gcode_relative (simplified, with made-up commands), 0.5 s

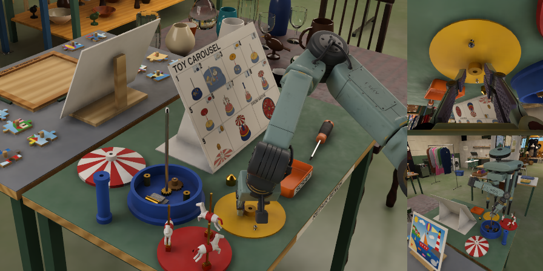R 546 188 32, 38 -37 -85, 71 71 0, 36. Base. Camera -20 1034 835, 55 -65 -52, -74 -67 4

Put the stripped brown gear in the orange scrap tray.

G91 G1 X-5.6 Y5.8 Z12.5 A0.0 B0.0 C0.0 S44.3
